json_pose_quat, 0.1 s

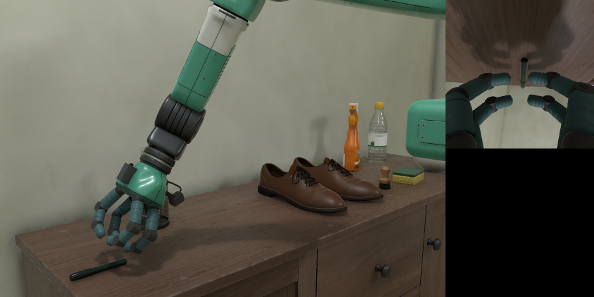R 515 463 38, 4 56 -83, -100 -3 -7, 22, tips 19 -19 130, 18 19 131, -18 18 131, -18 -18 130. Camera -152 763 329, 76 -62 -17, -64 -77 -1
{"arm": {"position": [0.515, 0.463, 0.038], "rotation": [0.226, -0.694, 0.658, 0.188], "gripper": 0.022, "thumb": [0.019, -0.019, 0.130], "index": [0.018, 0.019, 0.131], "middle": [-0.018, 0.018, 0.131], "ring": [-0.018, -0.018, 0.130]}}

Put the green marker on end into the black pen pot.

{"arm": {"position": [0.511, 0.467, 0.034], "rotation": [0.219, -0.678, 0.667, 0.218]}}
